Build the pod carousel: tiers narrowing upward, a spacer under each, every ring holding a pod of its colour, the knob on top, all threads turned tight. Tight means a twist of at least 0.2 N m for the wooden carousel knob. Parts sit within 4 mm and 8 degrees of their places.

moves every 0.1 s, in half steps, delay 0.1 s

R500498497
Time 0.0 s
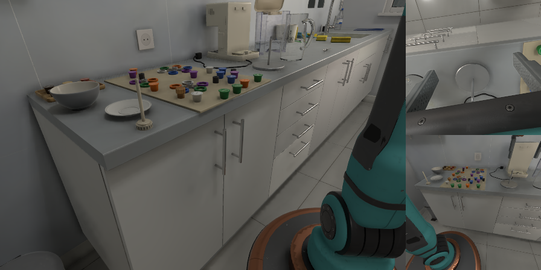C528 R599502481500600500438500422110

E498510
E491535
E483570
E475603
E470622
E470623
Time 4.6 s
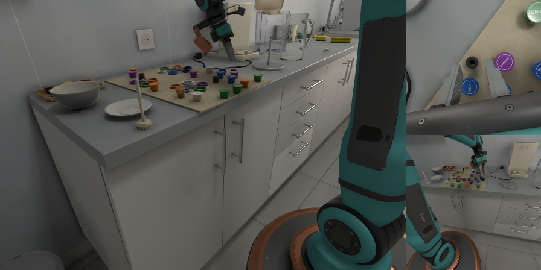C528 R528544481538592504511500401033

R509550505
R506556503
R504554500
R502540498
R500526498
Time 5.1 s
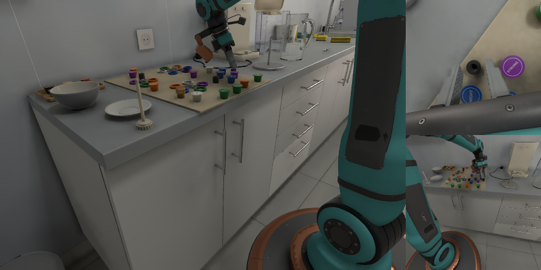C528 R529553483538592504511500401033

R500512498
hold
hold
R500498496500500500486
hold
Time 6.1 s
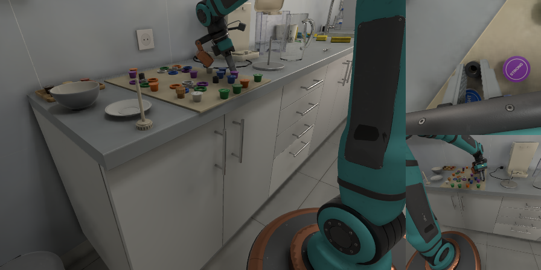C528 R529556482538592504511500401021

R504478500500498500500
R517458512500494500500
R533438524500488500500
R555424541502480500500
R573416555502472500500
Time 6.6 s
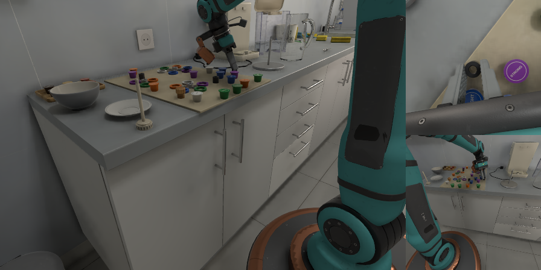C528 R532550485538592505515500401021

R585414563502468500500
R590414567500466500500
R594416571500464500500
R597418573501464498500
R600418573501464498500
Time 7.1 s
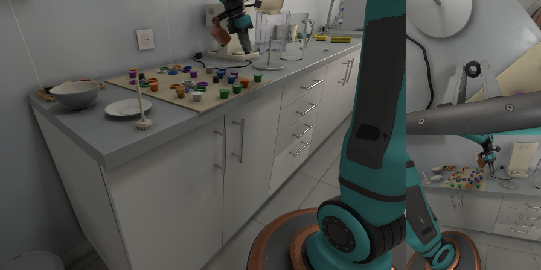C528 R547535497535593513535500406021

R598422572501464498500
R591430566501466498500
R580440559503470499500
R562458545503476499500
R545474531503484499500
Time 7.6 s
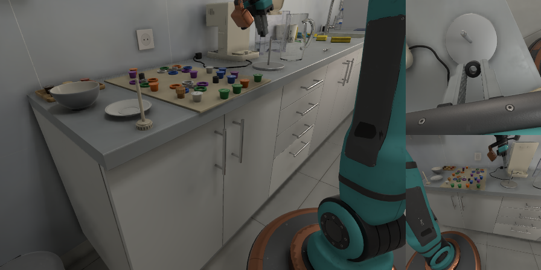C528 R564522510532593521555500416021

R526488518501490498500
hold
hold
hold
hold
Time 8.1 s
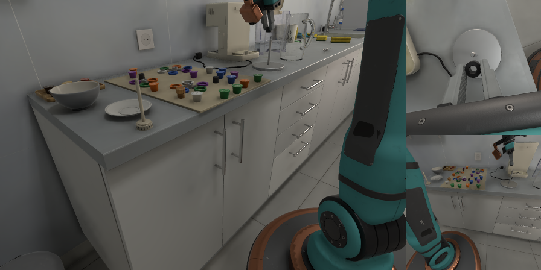C528 R569520514531592523560500420021

R509498502
R516502509
R522510514
R525520516
R519526512
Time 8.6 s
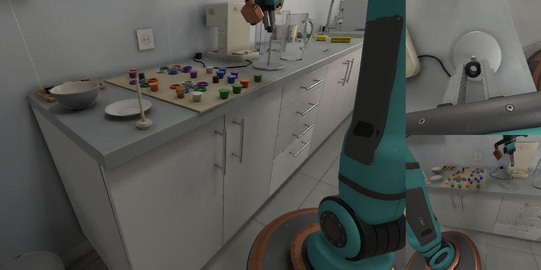C528 R571521515531592523560500420021

R511528506
R506528499
R502530497
R501536498
R500546497
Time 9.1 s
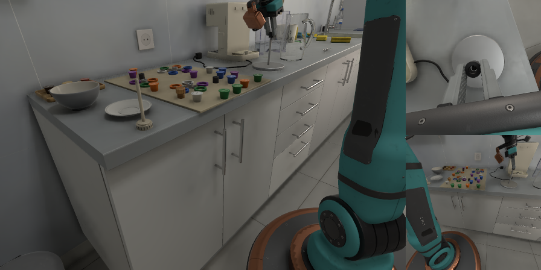C528 R573527516531592523560500420021

R500562497
R501580498
R501588496
R501592498
R501588496
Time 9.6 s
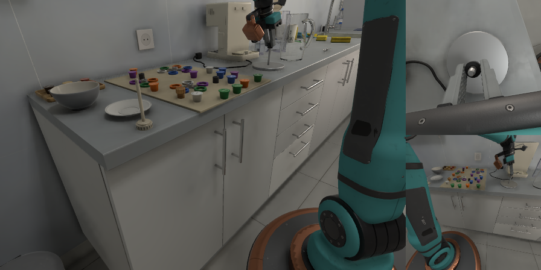C528 R573540516531592523560500420021

R501578496
R501558496
R501538498500500500512
R501520498
hold
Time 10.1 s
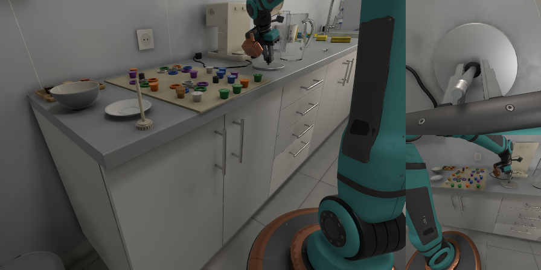C528 R573553516531592523560500420032

hold
R500498497
hold
hold
R500484497
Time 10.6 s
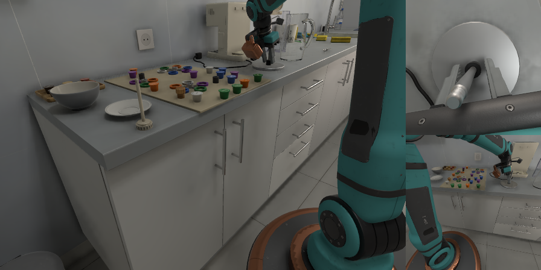C528 R573554516531592523560500420033

R498472496
R489448494
R476434489500504500500
R444434485500510500500
R409444482500516500500
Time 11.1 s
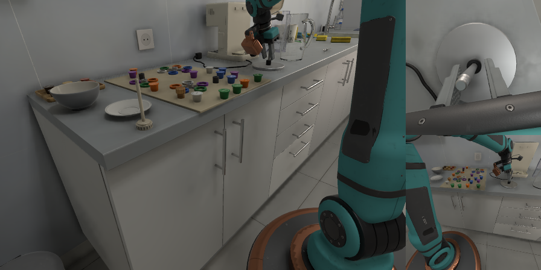C528 R571547516531592522559500419033

R378462481500522500500
R359478483500524500500
R351490484500526500500
R347496487502526501500
R346500490502526501500
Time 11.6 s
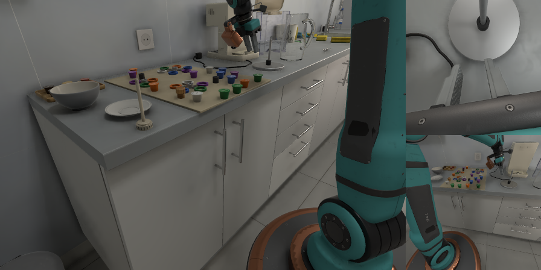C528 R548541513534592518547500412033

R345504491502526501500
R345506491499524502500
R345508490499524502500
R347508492499524502500
R346508492500526500500
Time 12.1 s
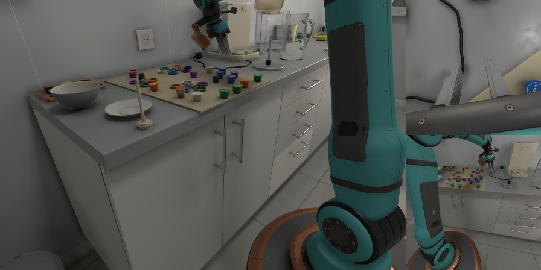C528 R519543512536592512532500405033

R347508493500526500500
R346510492500526500500
R346510491500526500500
R349512491500524500500
R357514491500524500500
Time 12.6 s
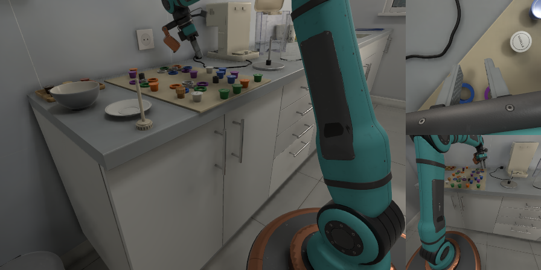C528 R490545511538592506515500401033

R372516492500520502500
R402516493500516502500
R432516495500512502500
R462510496
hold
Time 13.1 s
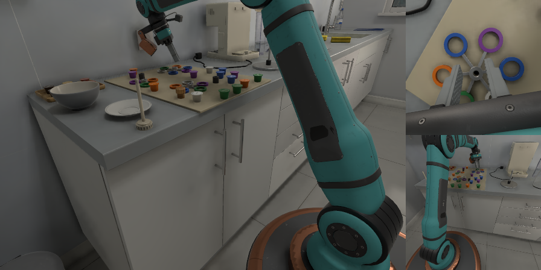C528 R469548510538592501504500400033

hold
hold
hold
R498508500
R498518500
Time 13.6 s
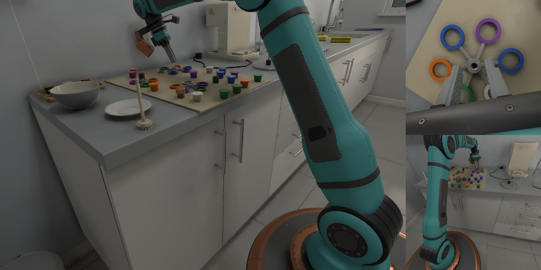C528 R468549510538592501503500400033

R498532500
R498540498
R500534498
R500526498
hold
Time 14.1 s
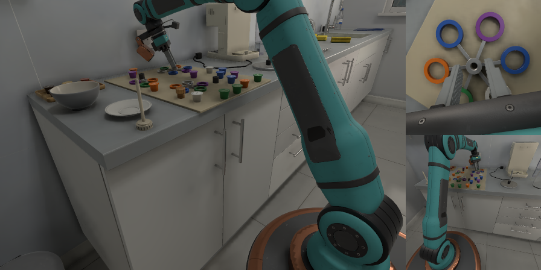C528 R467555510538592501503500400033

hold
hold
R502498496502500500488
hold
hold
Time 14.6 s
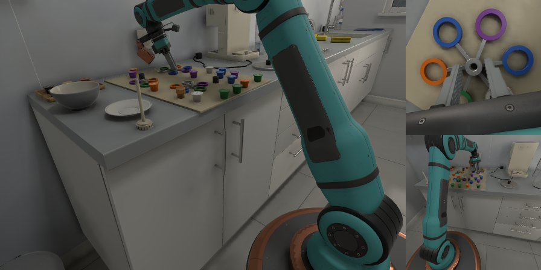C528 R467556511538592501503500400023

R500498498
hold
R500498498500500500496
hold
hold
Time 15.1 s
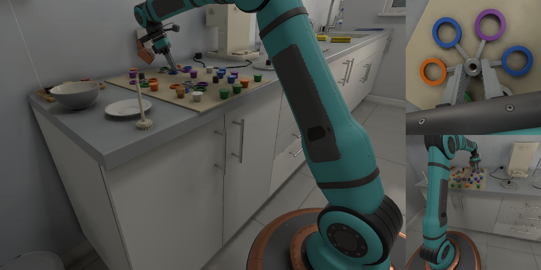C528 R467556510538592501503500400024

R504486498
R510472498
R536452499
R566434502500500498500
R600426505
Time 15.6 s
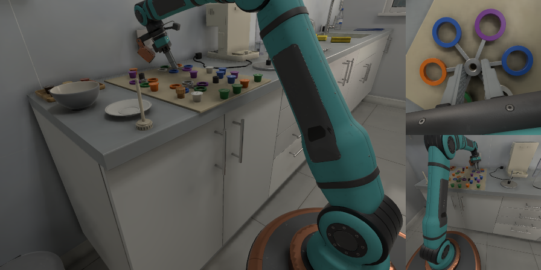C528 R470553511538592501503500400024

R624424505500500496500
R638426506
R646430506
R650432506
R652434506500498496500
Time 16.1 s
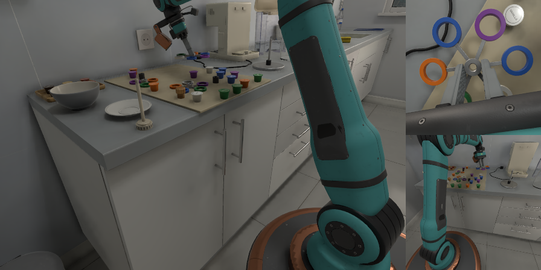C528 R493540512539592501503500400024

R652434506
R650438506
R652438505500500496500
R652440506
R654442506
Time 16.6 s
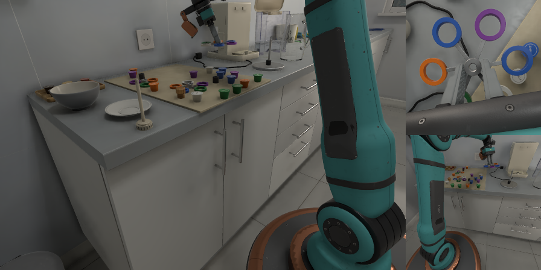C528 R521529514541591501503500400024

R654446505
R656452505
R658458505
R658466503502500500500
R658476503502500502500
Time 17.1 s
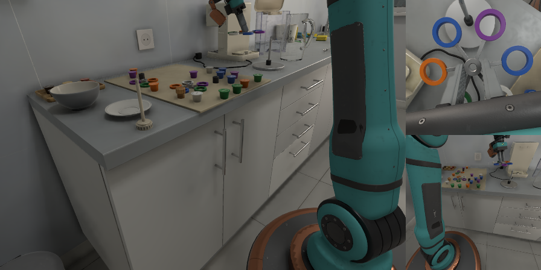C528 R550520516541591501503499400024

R650488503502500504500
R636500503500500504500
R604508501500500504500
R572510498
R540508497
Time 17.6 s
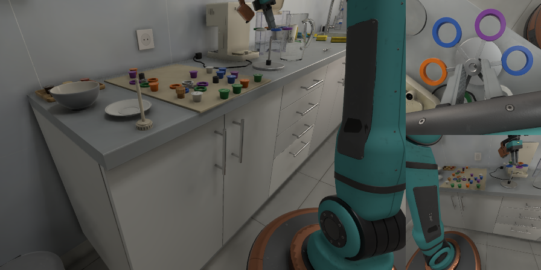C528 R576519517539592501503500400024

hold
hold
hold
hold
R492498498
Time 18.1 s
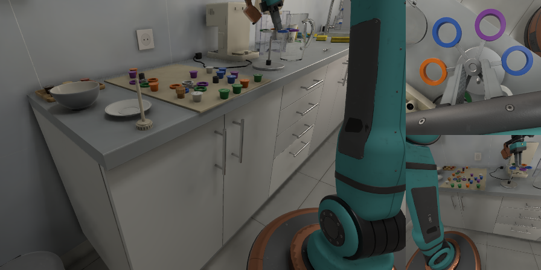C528 R580521517539592501503500400024

R482500497
R464506497
R454512497
R458520495
R472524495
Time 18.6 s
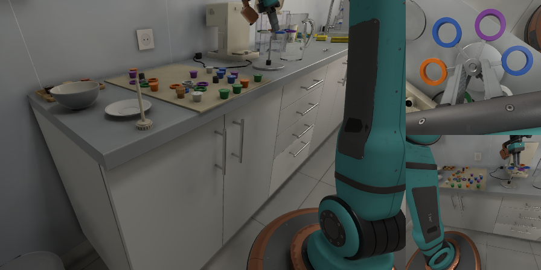C528 R575522516539592501503500400024

R486528496
R494528496
R498528498
R500530498
R500542498
